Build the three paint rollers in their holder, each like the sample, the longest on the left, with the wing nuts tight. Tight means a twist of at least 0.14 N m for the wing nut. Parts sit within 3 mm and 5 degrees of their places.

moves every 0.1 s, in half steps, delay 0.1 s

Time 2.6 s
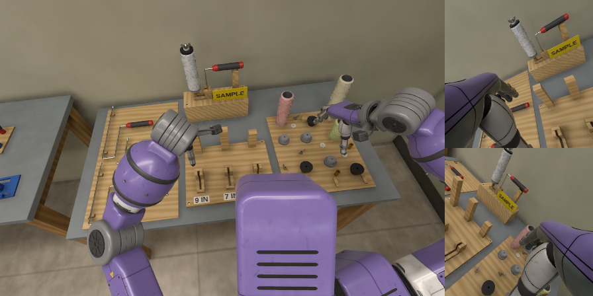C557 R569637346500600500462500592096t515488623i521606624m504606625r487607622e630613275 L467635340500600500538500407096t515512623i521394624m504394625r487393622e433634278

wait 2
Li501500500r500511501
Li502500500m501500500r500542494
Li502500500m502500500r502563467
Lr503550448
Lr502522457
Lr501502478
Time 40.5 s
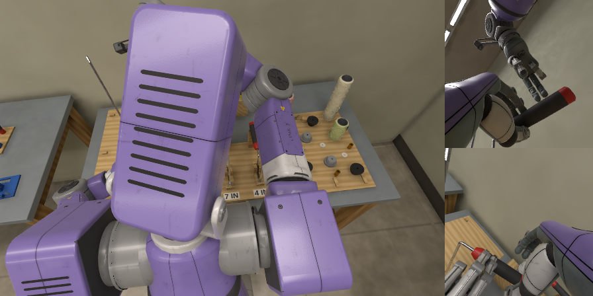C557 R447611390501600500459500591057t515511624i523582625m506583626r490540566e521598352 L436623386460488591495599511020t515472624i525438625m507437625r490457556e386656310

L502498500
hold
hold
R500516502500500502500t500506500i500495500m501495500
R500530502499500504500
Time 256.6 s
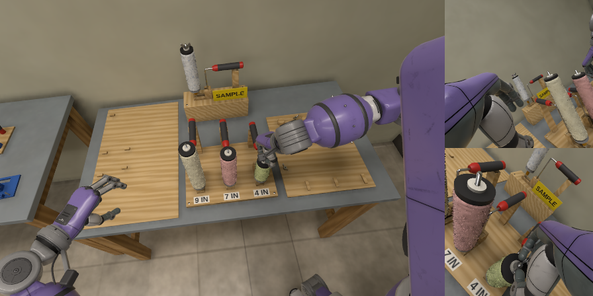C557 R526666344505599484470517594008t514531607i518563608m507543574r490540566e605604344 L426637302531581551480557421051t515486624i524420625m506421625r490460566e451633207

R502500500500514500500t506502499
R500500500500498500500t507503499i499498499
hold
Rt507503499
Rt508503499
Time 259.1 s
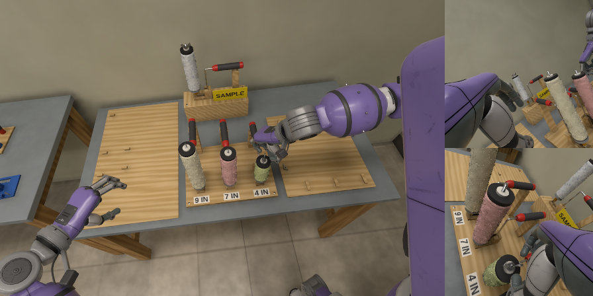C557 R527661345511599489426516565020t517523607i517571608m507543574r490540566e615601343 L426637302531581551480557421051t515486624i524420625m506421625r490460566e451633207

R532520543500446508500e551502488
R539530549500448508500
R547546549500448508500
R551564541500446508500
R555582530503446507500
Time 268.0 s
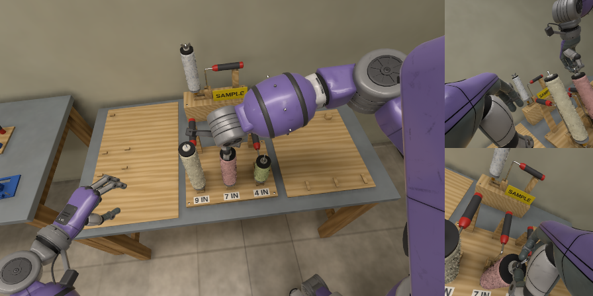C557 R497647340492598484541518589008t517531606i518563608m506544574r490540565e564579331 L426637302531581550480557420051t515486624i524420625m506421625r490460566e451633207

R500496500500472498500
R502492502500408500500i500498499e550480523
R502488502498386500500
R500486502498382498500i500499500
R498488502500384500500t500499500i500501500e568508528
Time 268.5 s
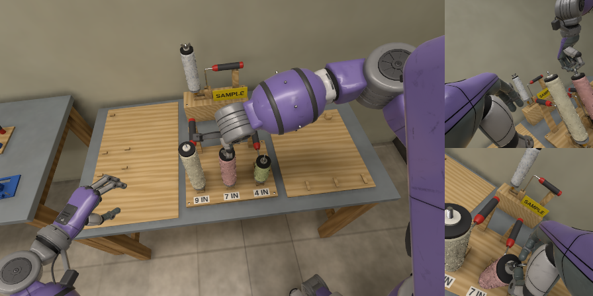C557 R497645341505598483476517595006t518532606i518562607m506544574r490540565e575577336 L426637302531581551480557421051t515486624i524420625m506421625r490460566e451633207

R498488502500384500500e563508523
R498490500498388500500e553518519
R498492502498388500500e539528516
R496496501498394502500
R496500501498394502500
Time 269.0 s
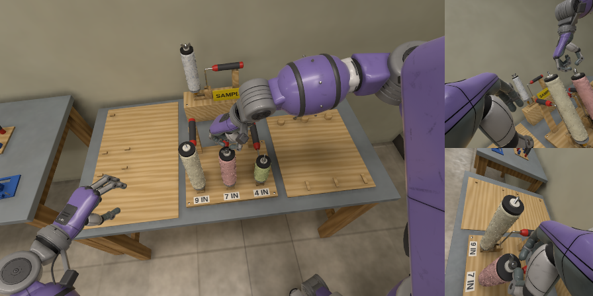C557 R497642341517598494409518537007t518531606i518563607m506544574r490540565e585580340 L426637302531581551480557421051t515486624i524420625m506421625r490460566e451633207

R496500499500394500500
R498500500500392500500
R496500499500388500500
R496502497500386500500e434524482
R497506495500382498500
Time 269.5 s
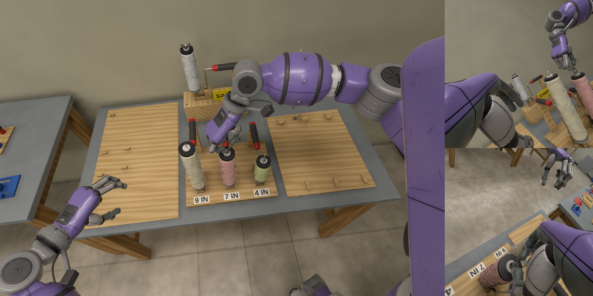C557 R496642342514599510419517443007t518531606i518563607m506544574r490540565e581592341 L426637302531581550480557420051t515486624i524420625m506421625r490460566e451633207

R498508498500382498500
R500516498500382498500
R501524496500400498500
R500518498502482498500e486502491
R499512504502566498500e553500529
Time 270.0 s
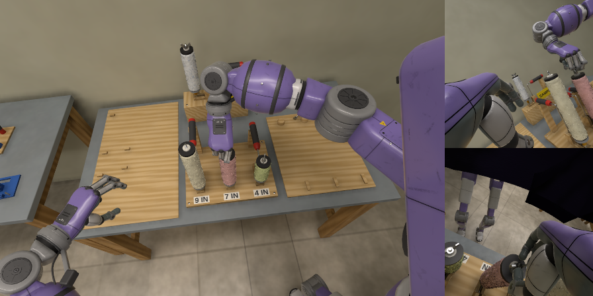C557 R495646341501599517495517402007t518531606i518563607m506544574r490540565e559596331 L426637302531581551480557421051t515486624i524420625m506421625r490460566e451633207

R502506509502608500500e586498549
R503502505502616500500e591496544
R502500502502618500500
R501500504500620502500i500499500e579474525
R503500505499614504500
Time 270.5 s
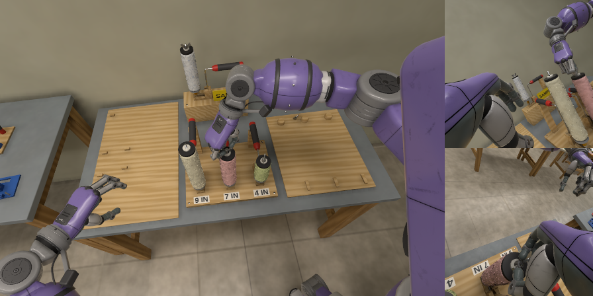C557 R496647341517598509414519453008t518531606i518563607m506544574r490540565e580594340 L426637302531581551480557421051t515486624i524420625m506421625r490460566e451633207

R504500503499610504500t500500501
R504500503499608504500
R502500502502604502500e507454495
R502500502500604502500t500501500i499499501
R502500500500608502500e470460486
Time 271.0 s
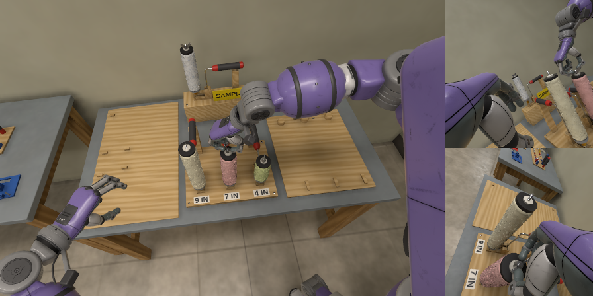C557 R497647341516598494409518538008t517530607i518562607m506544574r490540565e586585341 L426637302531581551480557421051t515486624i524420625m506421625r490460566e451633207

R502500498500610500500t500502499
R502500498500614500500
R500500498500594500500t501502499e447488479
R500500498500552500500t501502499i500500499
hold
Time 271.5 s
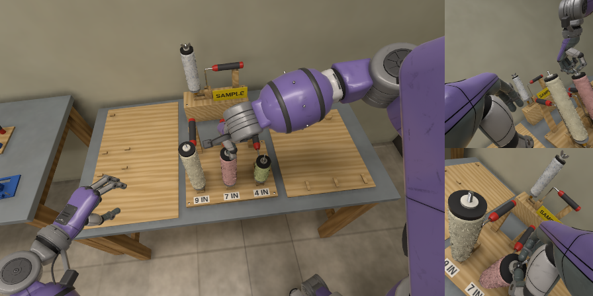C557 R497647340504599483476517596007t517531607i518562609m506544574r490540565e575578336 L426637302531581551480557421051t515486624i524420625m506421625r490460566e451633207

Rt501502499
R500500500500500500500
hold
Rt501502499
hold
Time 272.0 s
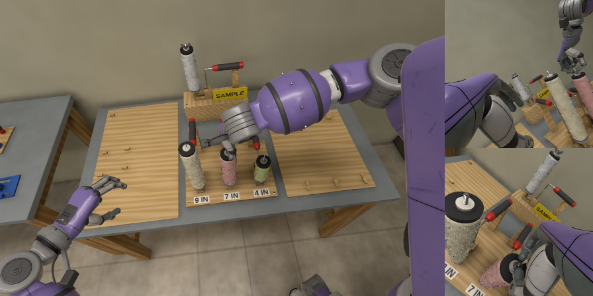C557 R497647340504599483477517596007t517532606i518563608m506544574r490540565e575578336 L426637302531581551480557421051t515486624i524420625m506421625r490460566e451633207

R500500500500522500500
R500498498500566500500
R500496498500600500500e440504473
R498498498500614500500
R498496498500574500500
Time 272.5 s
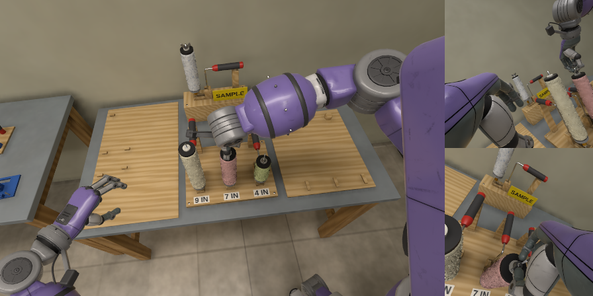C557 R497647340493598484539518590007t517532606i518563608m506544574r490540565e564580332 L426638302531581550480557420051t515486624i524420625m506421625r490460566e451633207

R500494500500482498500e508486500
R502492502500412498500i500499499
R501488504500388500500t501500500
R500490502498384500500t500499501e571496531
R498486502500384500500i500500501e570498527
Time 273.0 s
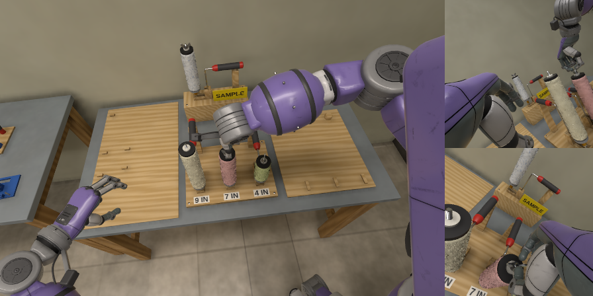C557 R497645340502598483488517598005t518533606i518562607m506544574r490540565e571578334 L426637302531581550480557420051t515486624i524420625m506421625r490460566e451633208

R498486502500382500500e565508524
R498486502500384500500t499499500e555522522
R498492502500388500500e543528517
R498500502498392500500e528538514
R496496501498394502500
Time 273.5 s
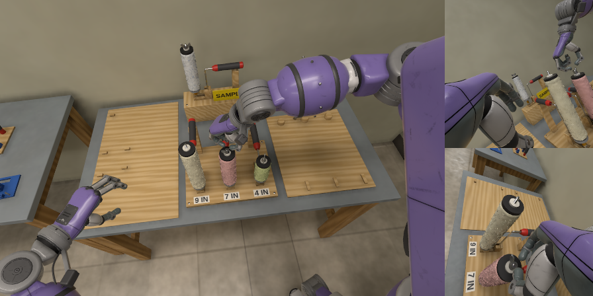C557 R497642341518598496406518528007t517532606i518562608m506544574r490540565e586582341 L426637302531581551480557421051t515486624i524420625m506421625r490460566e451633207

R498500500498396500500
R498500502500394500500
R496502499500392500500
R496502497500386500500e436526483
R498504498500382500500
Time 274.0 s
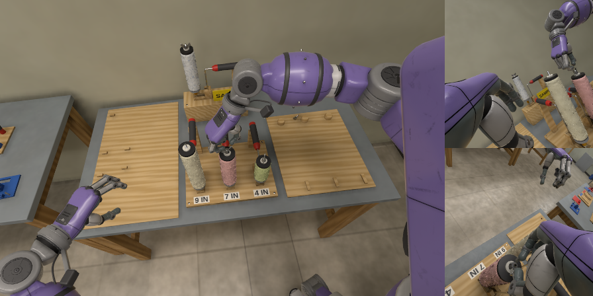C557 R496642342513598511425517436007t517532606i518562608m506544574r490540565e577593340 L426637302531581550480557420051t515486624i524420625m506421625r490460566e451633207

R498508498500384498500
R499516496500382498500
R499524496500392498500e411502447
R500520498502470498500
R501510504504558499500
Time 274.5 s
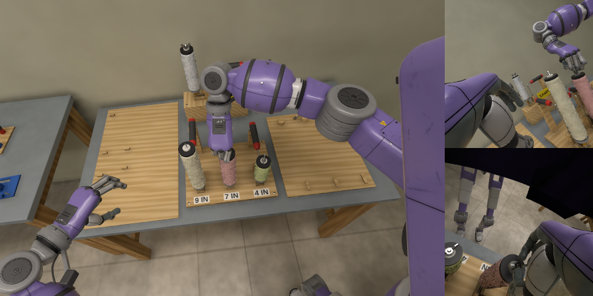C557 R495646341500599516500516401007t517532606i518562608m506544574r490540565e559596331 L426637302531581550480557420051t515486624i524420625m506421625r490460566e451633207

R505506507502604498500
R503502505500616500500e589494543
R500500502500618502500
R501500504502616502500
R501500504502614502500t501500500i500500499e560468517
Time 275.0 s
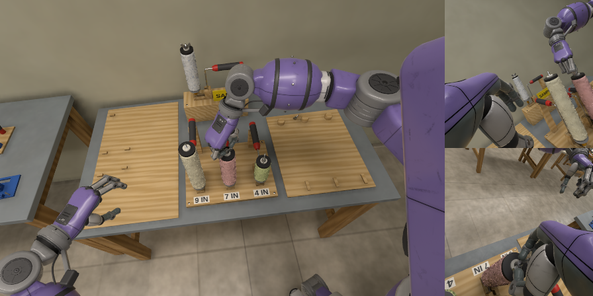C557 R496647341515598510420518443007t517531606i518563608m506544574r490540565e576595339 L426637302531581551480557421051t515486624i524420625m506421625r490460566e451633207

R503500505500610502500
R504500503499604504500e526452501
R504500503502602502500
R502500500500602502500i499500500
R502500500500608502500
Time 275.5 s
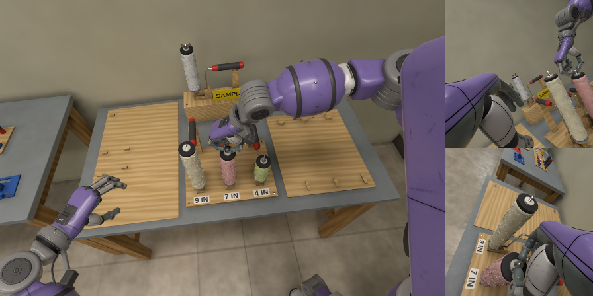C557 R497647341517598494408518536007t517531607i518562607m506544574r490540565e586585341 L426637302531581551480557421051t515486624i524420625m506421625r490460566e451633207

R502500500500610502500e461470484
R502500498500616500500t500501500i499500501
R500500498500616500500e436486474
R500498498500616500500
R500500498500618500500t501502499e429498467
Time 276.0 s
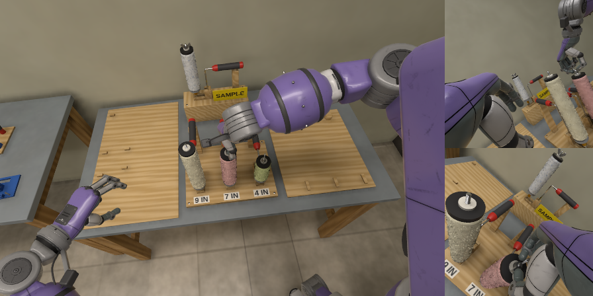C557 R497647340501598482494518598008t517531607i518563608m506544574r490540565e572579335 L426637302531581551480557421051t515486624i524420625m506421625r490460566e451633207

R499502496500618500500
R499498496500580498500
R500498498500494498500i500499499
R500494502500418500500t501502499e545486522
R501488504498388500500
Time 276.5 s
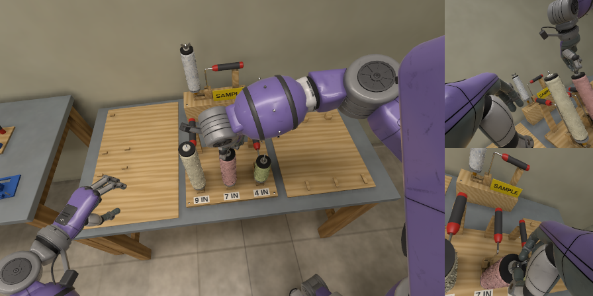C557 R496647340495599484531517594007t518532606i518563608m506544574r490540565e564580331 L426638302531581551480557421051t515486624i524420625m506421625r490460566e451633207

R500486502498384498500t500499500e568492528
R498486502500382500500t500499500e568498526
R498488500500386500500e563506523
R498490500498386500500e553520521
R498492502498400502500e539524516
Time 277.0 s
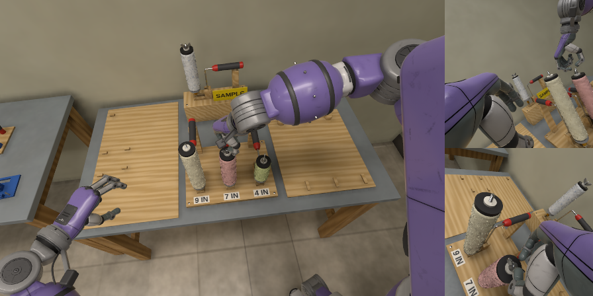C557 R497643341514598489427518566007t518532606i518562608m506544574r490540565e583579339 L426638302531581550480557420051t515486624i524420625m506421625r490460566e451633207

R497492504500442502500
R500498502500482502500
hold
hold
hold
R498500498498458500500
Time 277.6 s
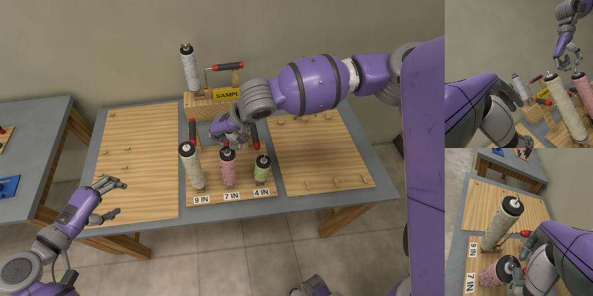C557 R497642341515599492412517545007t518532606i518562608m506544574r490540565e586581340 L426637302531581551480557421051t515486624i524420625m506421625r490460566e451633207

R498500498498414498500
R498500500500396500500
R498498502500394500500
R498500500500392500500
R496500497500386500500e440528485
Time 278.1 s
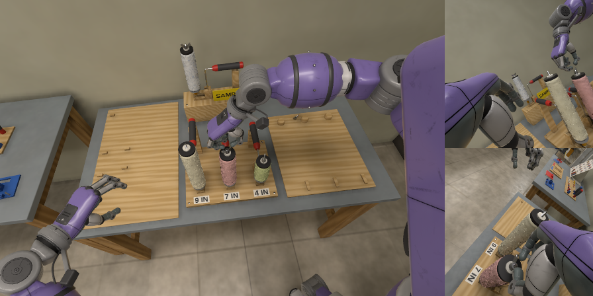C557 R496642342517598505407518468007t518532606i518562608m506544574r490540565e582592341 L426637302531581550480557420051t515486624i524420625m506421625r490460566e451633207

R496504497500386500500
R498506498500382500500
R499514496500384498500e407506454
R501522496502384498500e407502448
R500520498502442498500e453504472
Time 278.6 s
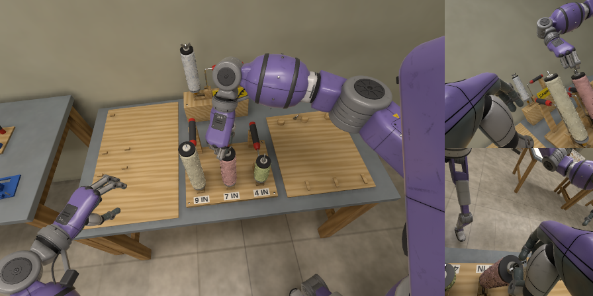C557 R495644341503599516482516403007t518532606i518562608m506544574r490540565e560595331 L426637302531581550480557420051t515486624i524420625m506421625r490460566e451633207

R500516502502536498500e527508516
R503508507502596498500e579504543
R503502505500616500500e593498546
R502500502500618500500
R500498502502616502500
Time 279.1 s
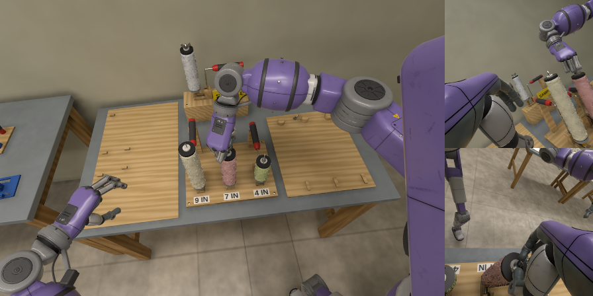C557 R496647341510598514447518417007t518531606i518562608m506544574r490540565e571596337 L426637302531581550480557420051t515486624i524420625m506421625r490460566e451633208

R502500502502616502500e567470520
R504500503500612502500
R504500503500608502500
R502500502500602502500e515452497
R502500500500600502500t500500501
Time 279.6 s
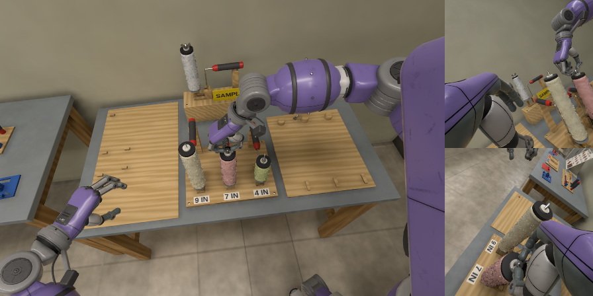C557 R497647341518598499402518504007t518531606i518562608m506544574r490540565e586589342 L426637302531581551480557421051t515486624i524420625m506421625r490460566e451633207

R502500500500604502500
R502500500500612500500
R502500498500616500500i500500501e447472479
R500500498502616500500
R500500498502616500500t501502499
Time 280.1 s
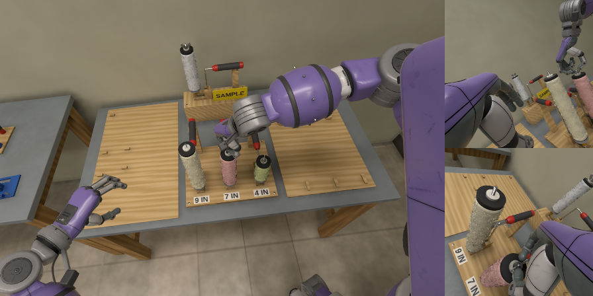C557 R497647341507598483459518589008t517531607i518562608m506544574r490540565e576579337 L426637302531581550480557420051t515486624i524420625m506421625r490460566e451633207

R501500496500616500500e431498469
R501500496498614498500
R499500496498602498500i500500499
R498498498500522498500t501502499
R500494500500436500500e532486515
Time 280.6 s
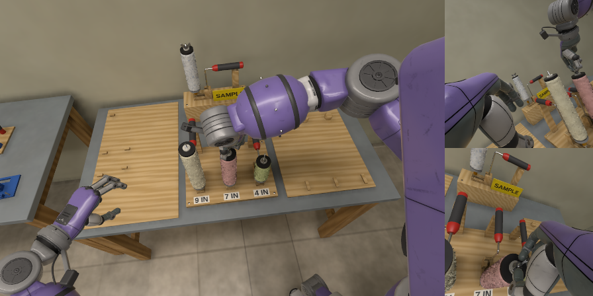C557 R497647340492598484546518587008t517531607i518563608m506544574r490540565e563580331 L426637302531581551480557421051t515486624i524420625m506421625r490460566e451633207

R502490502498392500500t501502499
R502488502498382500500t500500499e573484530
R500490502498384500500t500499500
R498486502500384500500
R498488502500386502500e561518523
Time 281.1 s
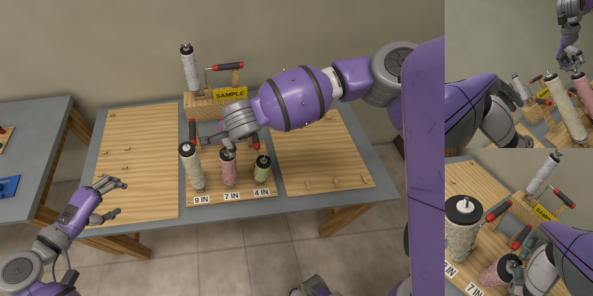C557 R497644341509598484456518588006t518532606i518563608m506544574r490540565e580578338 L426637302531581551480557421051t515486624i524420625m506421625r490460566e451633207

R498492500498388502500e543522517
R496494501498390500500
R496498501500394502500
R496500499500392502500
R498500500498396500500
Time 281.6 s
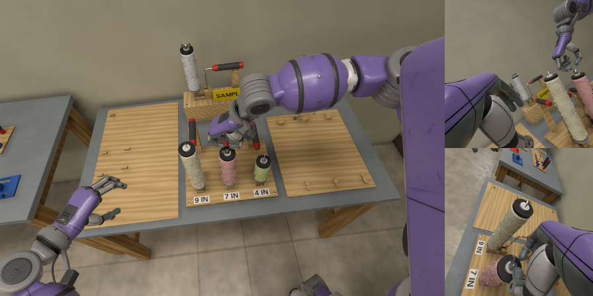C557 R497642341518598497403518518007t518532606i518563608m506544574r490540565e586585341 L426637302531581551480557421051t515486624i524420625m506421625r490460566e451633207

R496500499498390500500e457536493
R496500499500386500500
R496502497500386500500
R499508496500386500500
R499514496500382500500e409506456
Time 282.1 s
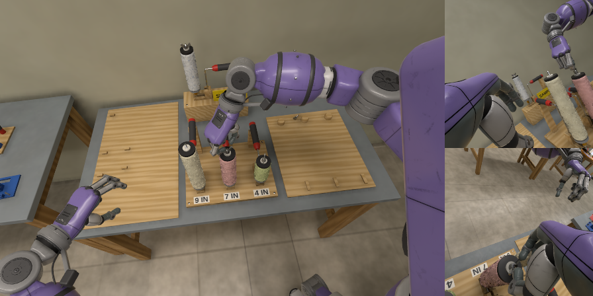C557 R496642342512599512433517427007t518532606i518563608m506544574r490540565e575594339 L426637302531581550480557420051t515486624i524420625m506421625r490460566e451633207

R500522498502382500500e406500450
R500518498502436498500
R500516500502526498500
R501508504502566498500
R503502505500542500500
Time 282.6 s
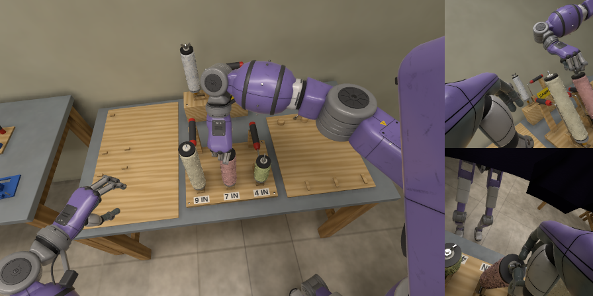C557 R495647341503599517480517404007t518532606i518563608m506544574r490540565e564597334 L426637302531581551480557421051t515486624i524420625m506421625r490460566e451633207

R500500500
hold
hold
R501502504502548500500
R501502506502596500500e573490534
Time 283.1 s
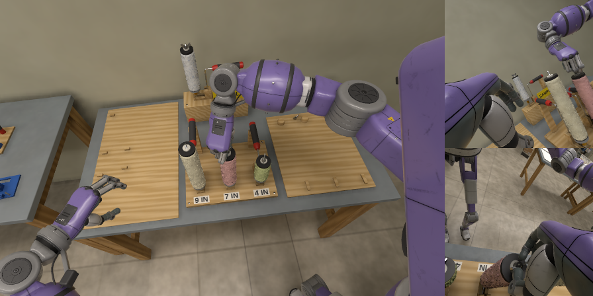C557 R495647341505599516469517406007t518532606i518563608m506544574r490540565e566597335 L426637302531581551480557421051t515486624i524420625m506421625r490460566e451633207

R503500505500616500500
R503500505500614502500
R502500502500612502500e560466515
R502500502500608502500
R504500503502604502500
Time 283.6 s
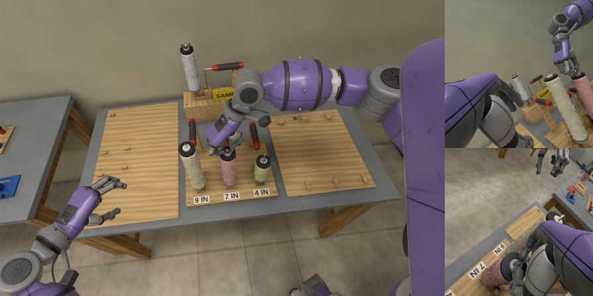C557 R496647341518598503403519483007t518532606i518563608m506544574r490540565e585590341 L426637302531581551480558421051t515486624i524420625m506421625r490460566e451633207

R504500501502602502500i500499500
R502498500500604502500i499499501e493462492
R502500500500608502500
R500500500500610502500e457472483
R500500498500614502500
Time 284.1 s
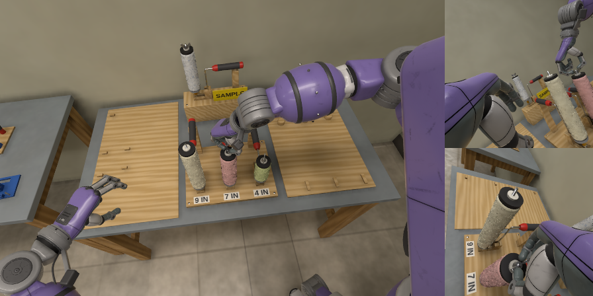C557 R497647341513598488431518570007t518531606i518562608m506544574r490540565e581581339 L426637302531581551480557421051t515486624i524420625m506421625r490460566e451633207

R500500498500616500500t500501501e438486475
R500500498500616500500t500501500
R501500496502618500500t500501500i500500499e429500467
R501500496500616500500
R498498498500574500500
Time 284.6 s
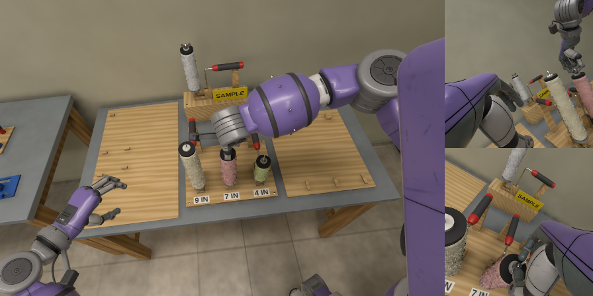C557 R497647340494599484529517594008t517531607i518563608m506544574r490540565e564580332 L426637302531581551480557421051t515486624i524420625m506421625r490460566e451633207

R498498500498482498500t501502499
R500492502498414498500e546486522
R502490502500388500500e564480528
R500488502500382500500e572490529
R498486500498382500500t500499500e568498526
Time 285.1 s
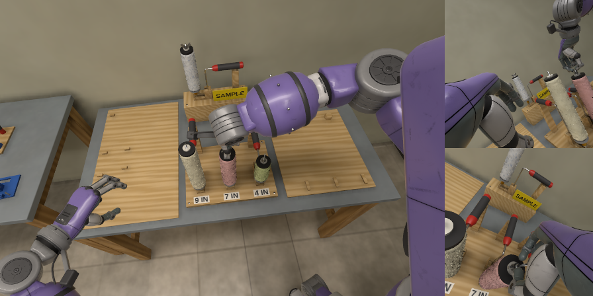C557 R497646341500599483499517599006t518532606i518562608m506544574r490540565e571578334 L426637302531581551480557421051t515486624i524420625m506421625r490460566e451633208

R498488500498384500500
R498488502500386500500
R498492502498390500500
R498496502498392500500
R498500502498392500500e509536508
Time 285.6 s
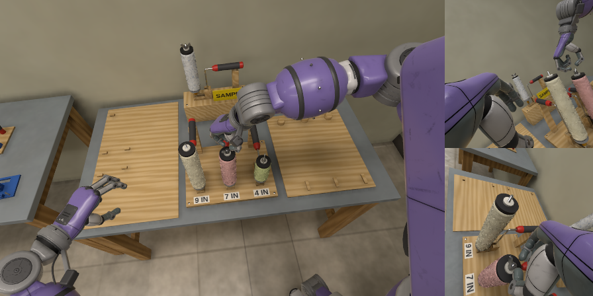C557 R497643341516598492414518548007t517531606i518562608m506544574r490540565e585582340 L426637302531581551480557421051t515486624i524420625m506421625r490460566e451633207

R496500499498396500500
R496500499498394500500
R496502497500392500500
R498502498500386500500e438526483
R498504498500382500500
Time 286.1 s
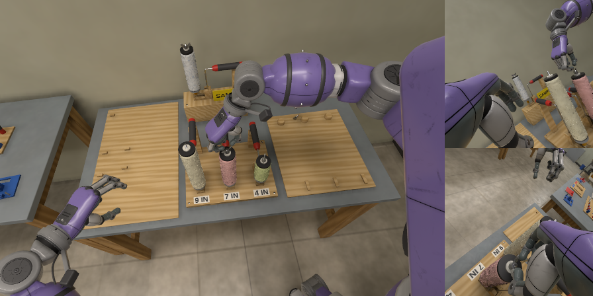C557 R496642342515598510418518445007t517531606i518562608m506544574r490540565e577594340 L426637302531581550480557420051t515486624i524420625m506421625r490460566e451633207

R498508498500382498500
R499516496500384498500
R499522496500394498500
R500520500502468498500e473502484
R499512504502560498500e545500528
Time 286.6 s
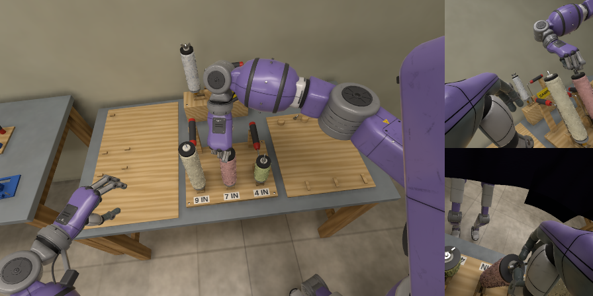C557 R495646341499599516500516401007t517531606i518562608m506544574r490540565e559597331 L426637302531581550480557420051t515486624i524420625m506421625r490460566e451633207

R503506507502606500500e582500548
R503502505500616500500
R501500504502618502500
R501500504502620502500e580476527
R503500505500614502500
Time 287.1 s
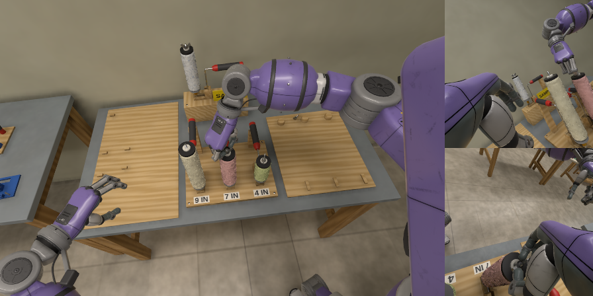C557 R496647341514598512426519435007t517531606i518563607m506544574r490540565e576596339 L426637302531581551480557421051t515486624i524420625m506421625r490460566e451633207

R503500505499610504500
R504500503501606504500e526458503
R504500503502604502500t500501500i500500501
R502500500500604502500e491458492
R502500500500608502500
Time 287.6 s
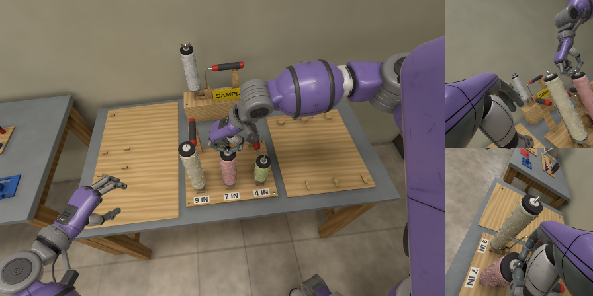C557 R497647341517598496405518527007t517531607i518562607m506544574r490540565e586586341 L426637302531581551480557421051t515486624i524420625m506421625r490460566e451633208

R502500498500612502500
R500500498500614502500t501501499e449476479
R500500498500598500500
R500500500500554500500
R500500500500518500500i499500500
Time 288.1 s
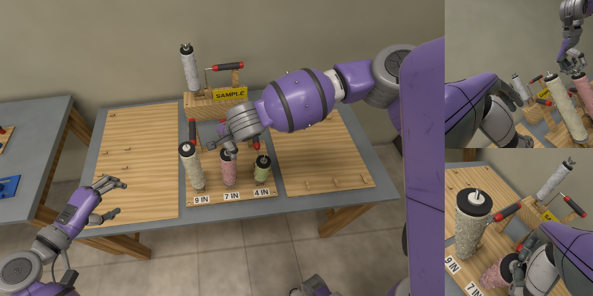C557 R497647341505599484469517594007t517531607i518562608m506544574r490540565e576579337 L426637302531581551480557421051t515486624i524420625m506421625r490460566e451633207

hold
Rt501502499
hold
R500498500500518500500i500500499
R500498498500562500500
